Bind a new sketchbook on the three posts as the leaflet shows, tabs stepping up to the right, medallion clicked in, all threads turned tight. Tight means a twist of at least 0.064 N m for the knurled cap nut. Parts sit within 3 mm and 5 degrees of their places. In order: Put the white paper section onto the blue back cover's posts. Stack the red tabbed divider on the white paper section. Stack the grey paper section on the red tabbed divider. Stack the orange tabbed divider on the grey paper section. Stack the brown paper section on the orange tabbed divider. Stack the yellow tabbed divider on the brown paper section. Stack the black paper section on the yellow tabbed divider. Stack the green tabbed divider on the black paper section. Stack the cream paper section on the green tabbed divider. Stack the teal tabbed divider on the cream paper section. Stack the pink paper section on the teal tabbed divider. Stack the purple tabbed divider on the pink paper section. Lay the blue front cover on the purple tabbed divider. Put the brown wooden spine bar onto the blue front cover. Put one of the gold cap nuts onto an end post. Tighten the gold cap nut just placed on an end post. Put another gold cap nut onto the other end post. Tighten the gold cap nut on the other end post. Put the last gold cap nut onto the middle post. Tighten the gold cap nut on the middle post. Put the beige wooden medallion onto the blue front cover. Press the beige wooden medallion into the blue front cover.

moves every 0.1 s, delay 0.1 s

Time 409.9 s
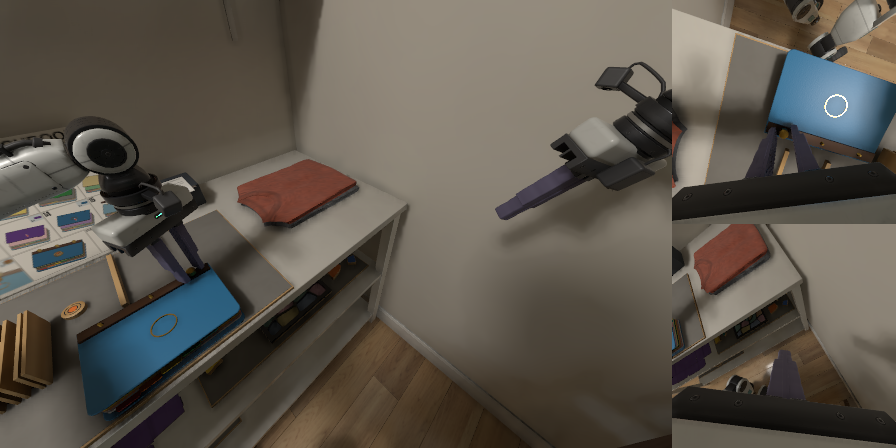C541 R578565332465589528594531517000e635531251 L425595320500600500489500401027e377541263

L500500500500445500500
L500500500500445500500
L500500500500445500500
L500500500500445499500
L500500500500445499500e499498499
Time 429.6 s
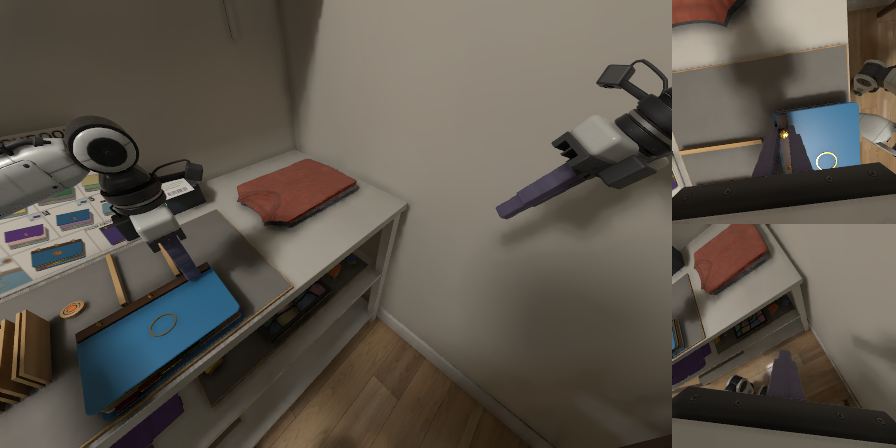C541 R578565332465589528594531517000e634531251 L425595320500600500556499417016e377540263

L500500500501552500500
L500500500501552500500
L500500500500552500500
L500500500500552500500e499497499
L500500500500552500500
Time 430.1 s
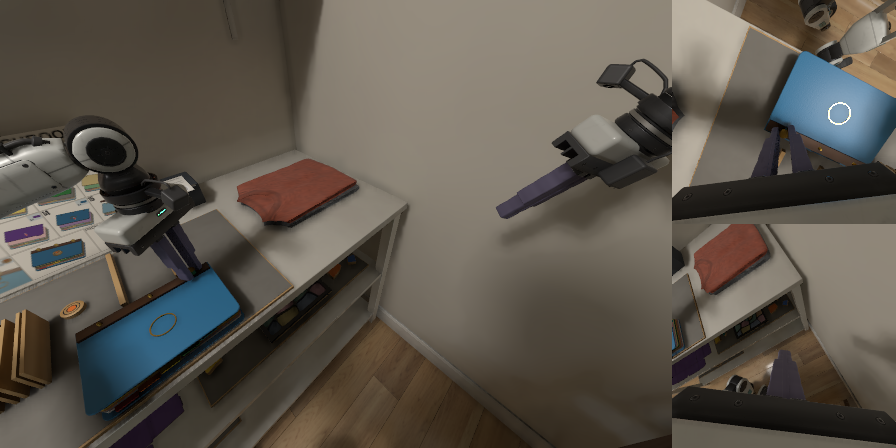C541 R578565332465589528594531517000e634531251 L425595320500600500463500407016e377540263

L500500500501552500500
L500500500500540500500
L500500500500520500500
hold
hold
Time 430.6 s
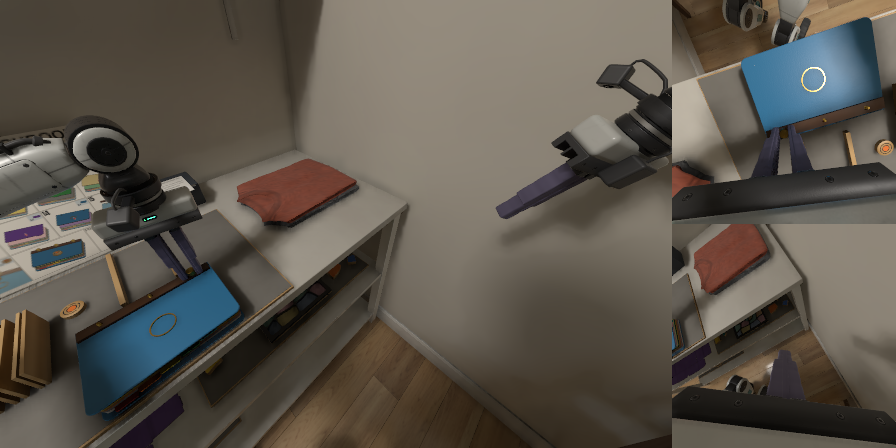C541 R577565332465589528594531517000e634531251 L425595320500600500419500441016e377540263

L500500500500500500511
hold
hold
hold
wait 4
L500494500
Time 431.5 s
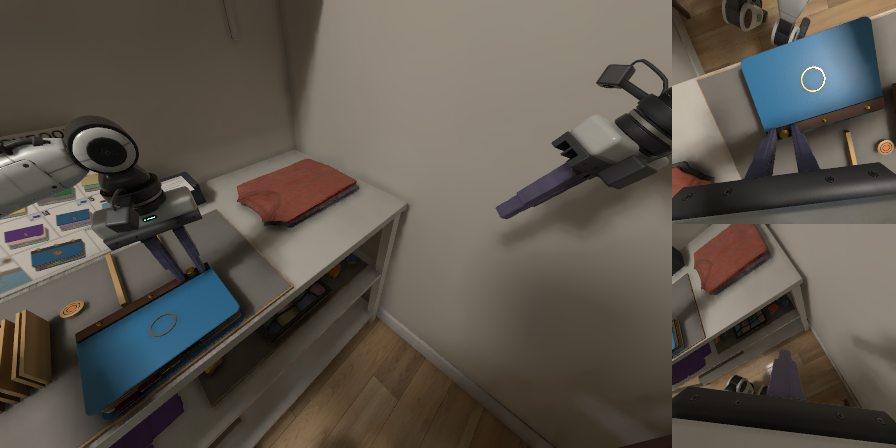C541 R578565332465589528594531517000e634531251 L425595320500600500419500441027e377540263

L500488500
L500483500
L499483500500499499508
L490490504502495494500
L480500507503491488500
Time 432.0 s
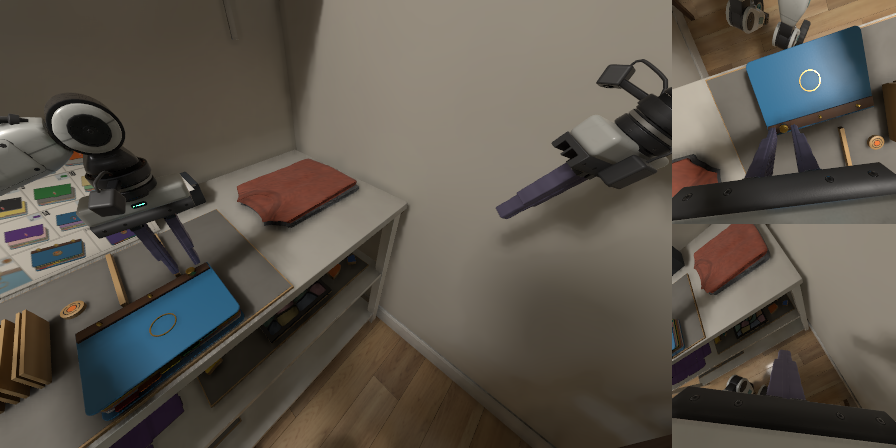C541 R577565332465589528594531517000e634531251 L423588321504600501421504438027e376538262

L469510505504489485500
L463515501505489485500
L459516494506488487500
L457516486507488488500
L459513477507487488500
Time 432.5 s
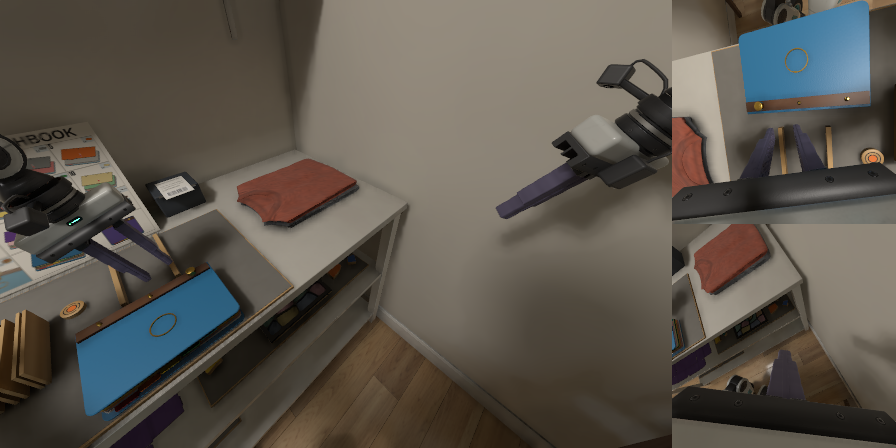C541 R578565332465589528593531517000e634531251 L403596319528595514441529425035e365542237

L463509470507486489500
L469502463507485491500
L474495458506484493500
L479487456504483495500e511482433
L484480455503482497500e518485437
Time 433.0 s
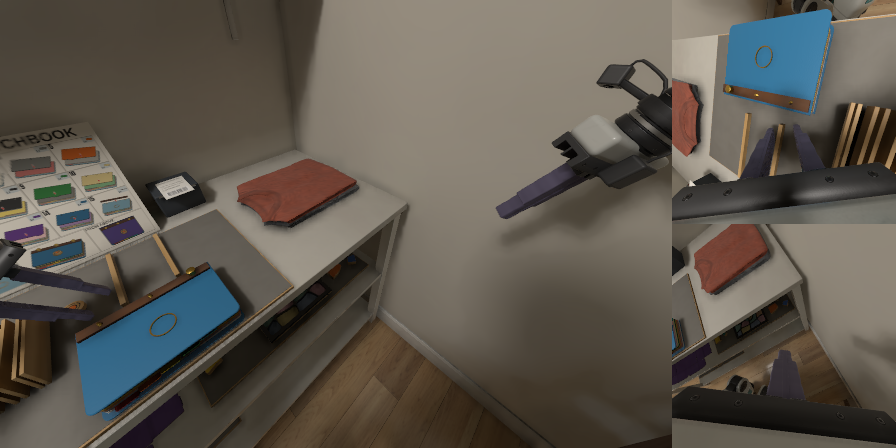C541 R577565332465589528593531517000e634531251 L387595298535587535470546416035e365532200

L486474457500482499500
L486470459496482501500
L485464465494483503500
L482459472492484504500
L478456484490484504500
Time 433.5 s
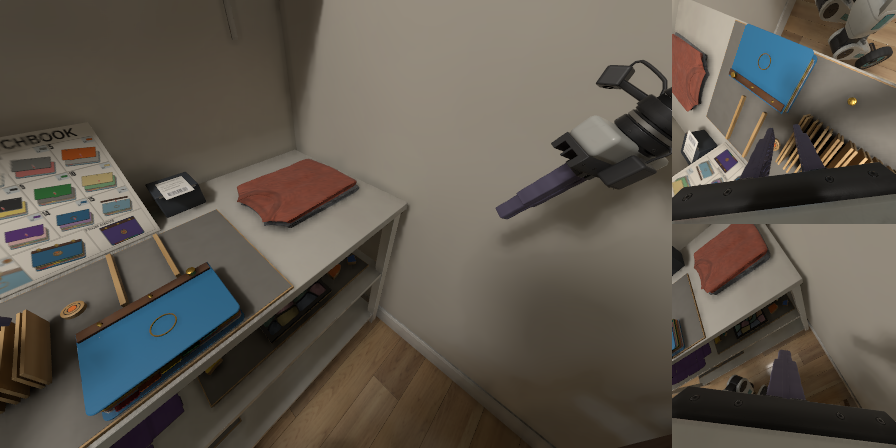C541 R578565332465589528594531517000e634531251 L379577278519590540499541409035e376525177

L474456496488485503500
L468461510487486503500
L462470520487486503500
L459487526488485503500
L457505528488484502500
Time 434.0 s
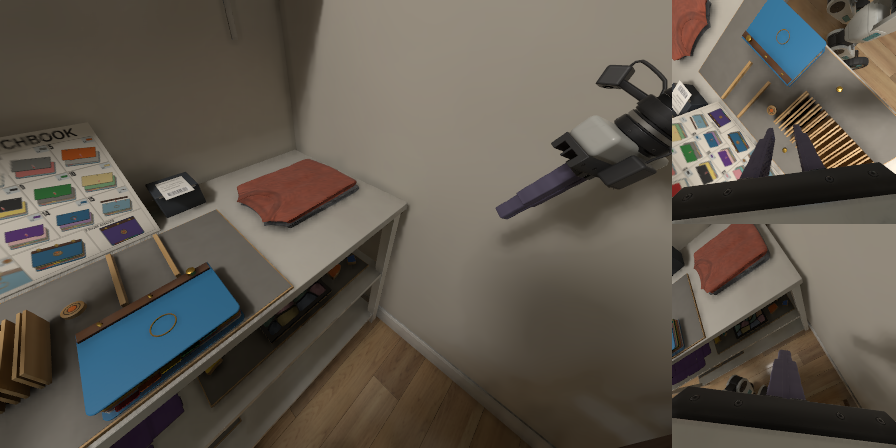C541 R577565332465589528594531517000e634531251 L361559284504597523523521405035e366524200

L458523523490483500500
L462537516492482500500
L466542509492482501500
L470545507492482500500
L473546506492482500500
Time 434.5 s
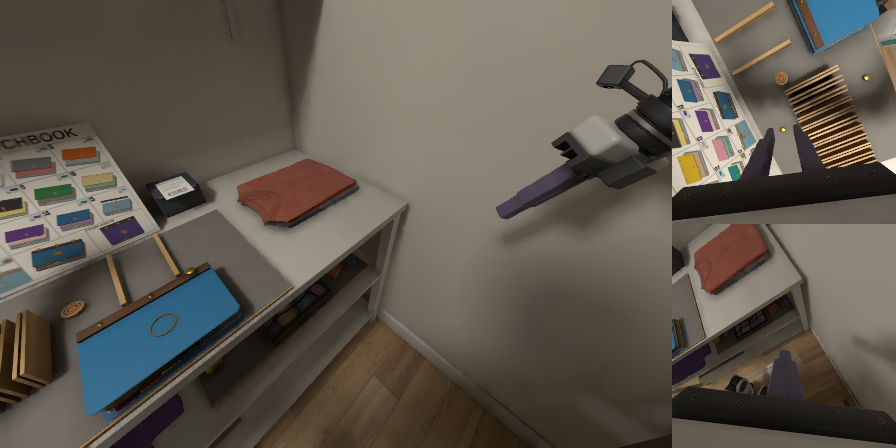C541 R577565332465589528594531517000e634531251 L341577291501600507552506415035e363539221

L478543504492484500500
L488531502495490500500
L496518501
L499510500
L500506501
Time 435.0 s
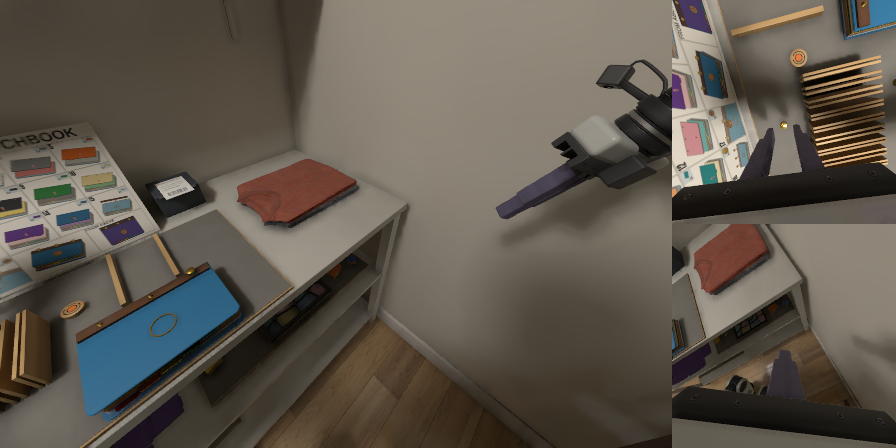C541 R578565332465589528594531517000e634531251 L335591292500600500565500424035e363544226

hold
hold
hold
L498520498
L495537497
L496535497
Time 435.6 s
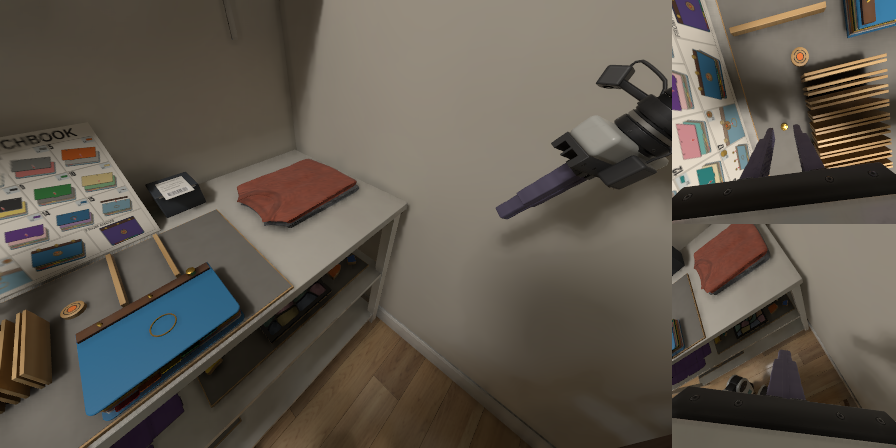C541 R577565332465589528594531517000e634531251 L334597292500600500565500424035e363545224

L498523499500499500500
L500513500
L500507501
L500503500
L500501500
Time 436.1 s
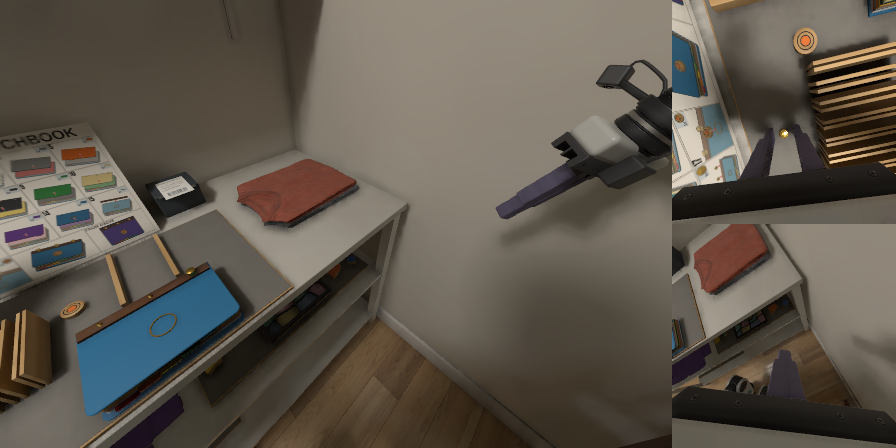C541 R578565332465589528594531517000e634531251 L334607292500600500565500424035e363545223

hold
L500500500500500500465
hold
hold
hold
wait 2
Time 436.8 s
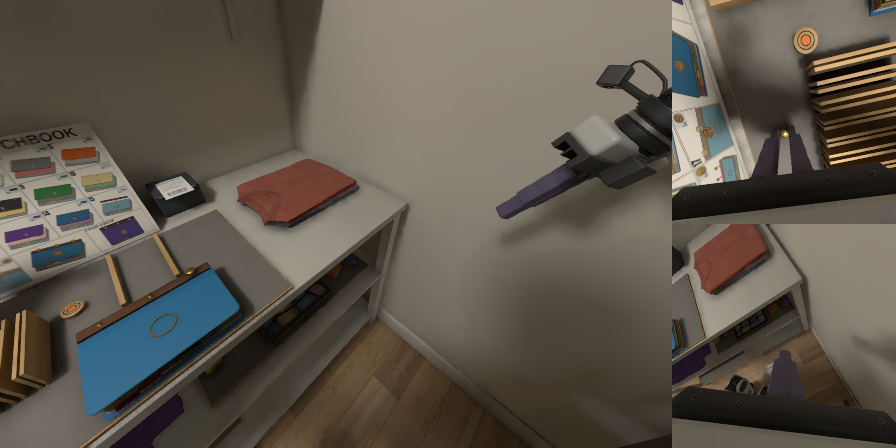C541 R578565332465589528594531517000e634531251 L334607292500600500565500424016e363545223

hold
hold
L500493500
L500485500
L500475500
L500470501500499500500
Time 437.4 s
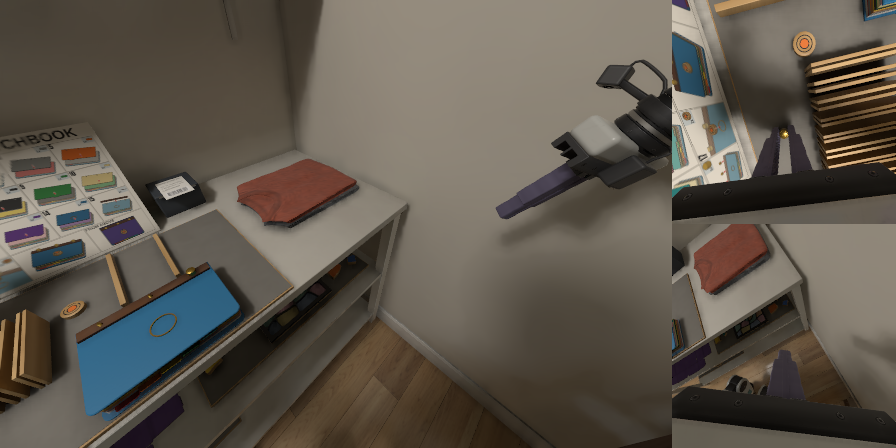C541 R578565332465589528594531517000e634531251 L334600292500600500565500424016e363544224

L501476508502493500500
L503486515504487501500
L505494521505484501500
L507498525505482500500
L511502527504482499500
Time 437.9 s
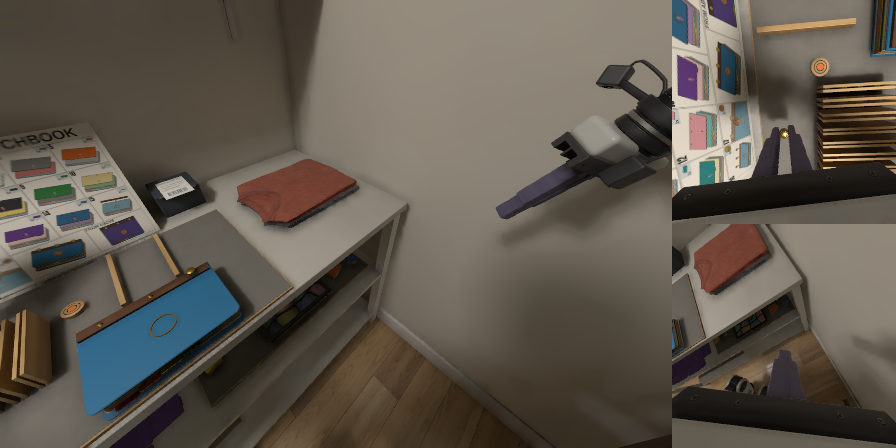C541 R578565332465589528594531517000e634531251 L336593300499600507581505442016e364548230

L515505527504482499500
L520506524503482498500
L524504521503482497500
L527503516503482496500
L531502510502482495500
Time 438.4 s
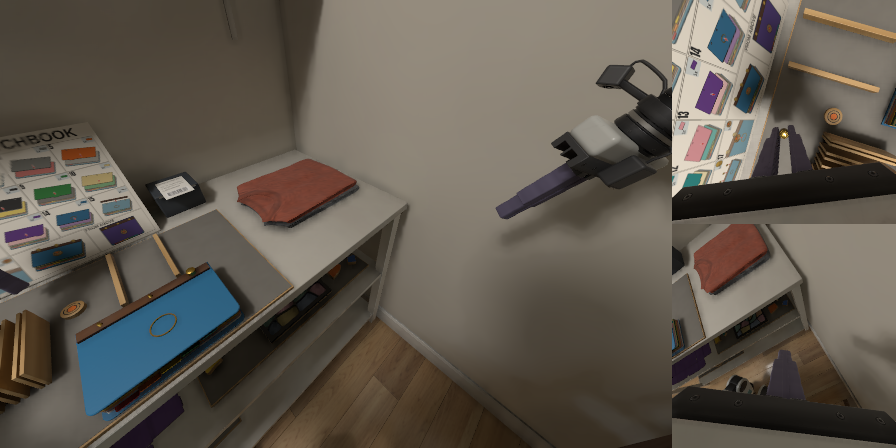C541 R578565332465589528594531517000e634531251 L347595313499599512596504474016e366553236

L534499503501482495500
L535496498501481495500e497497489
L536493491501481495500e495492484
L537491485500482494500
L537489480500482494500
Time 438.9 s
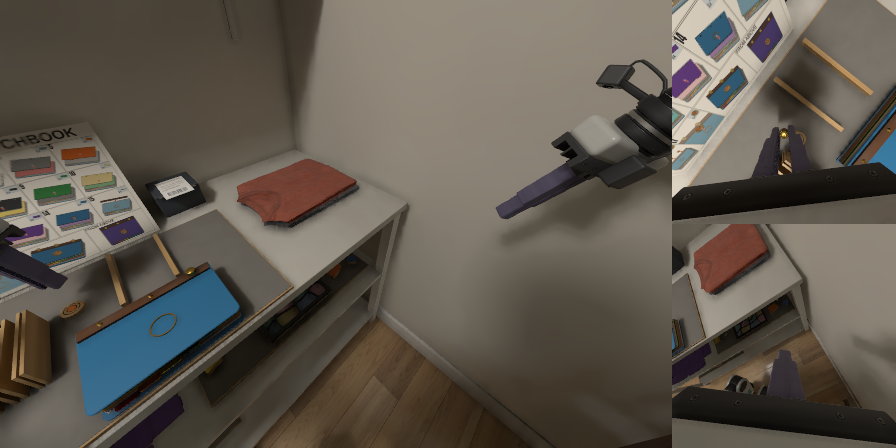C541 R578565332465589528594531517000e634531251 L366593310503599515600496509016e365551230

L536487477500482495500
L534486475499482496500
L533485474498481496500
L531486476497481497500
L530486480495482498500
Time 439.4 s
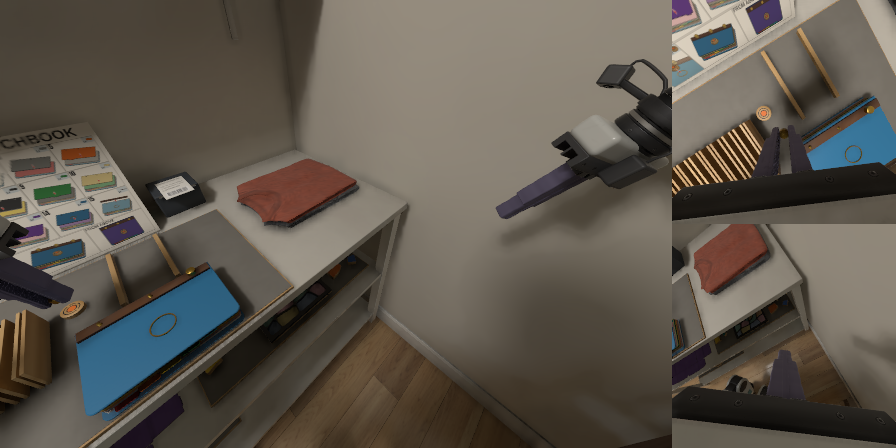C541 R577565332465589528594531517000e634531251 L385586297503599514590491543016e363537218

L528489485493482499500
L525492491493482500500e505533535
L521495496492484501500e505512533
L517498499492486501500e503496525
L509505500495491500500e501492510
